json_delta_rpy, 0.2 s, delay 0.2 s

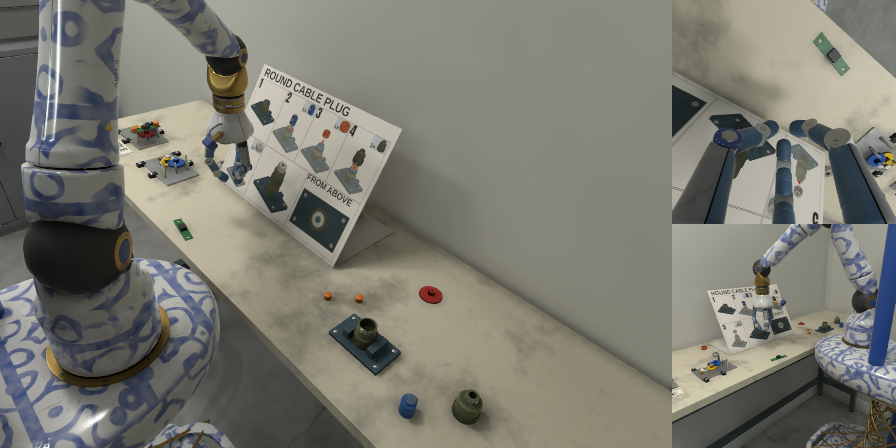R 416 226 106, -1 1 -100, -5 100 1, 16, tips 0 -16 147, 14 8 147, -14 8 147. Base. Camera -25 -487 612, 59 54 -60, 72 -69 9

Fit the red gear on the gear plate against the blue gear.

{"arm": {"position": {"x": 2.1, "y": -57.1, "z": -0.9}, "rotation": {"roll": 0.0, "pitch": 0.0, "yaw": -1.2}}}
